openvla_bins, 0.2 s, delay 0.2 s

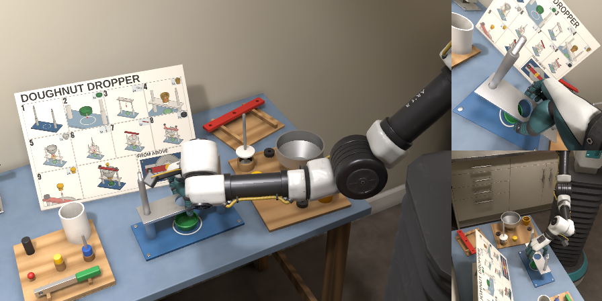R -98 115 1313, 6 78 63, -43 -55 72, 63, tips 16 8 125, 21 85 126, 4 85 126, -12 86 122, -28 92 108. Base. Camera 1000, -5 -77 -63

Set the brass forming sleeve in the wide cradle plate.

127 126 126 128 128 128 188 128 128 128 128 128 128 128 128 128 128 128 128 128 125 129 128 128 128
